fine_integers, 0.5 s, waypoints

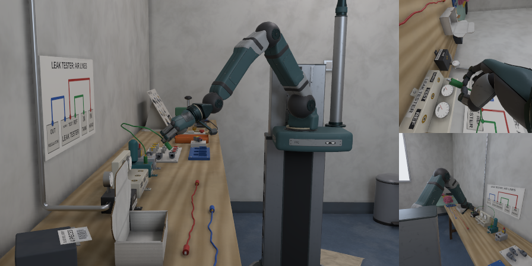R 458 -524 171, 0 -74 -67, 95 -20 23, 0, tips 17 36 106, 22 51 108, 7 44 63. Base. Camera 1827 -282 414, -98 -8 -15, -8 100 0
45791,-52420,17056,19300,14099,-6298,0,1716,3642,10603,2189,5122,10768,658,4443,6307,0,0,0

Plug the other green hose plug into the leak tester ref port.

39501,-61218,14898,15330,13459,-11253,0,1849,4466,10200,2093,4412,10266,660,4461,6306,2,0,-2
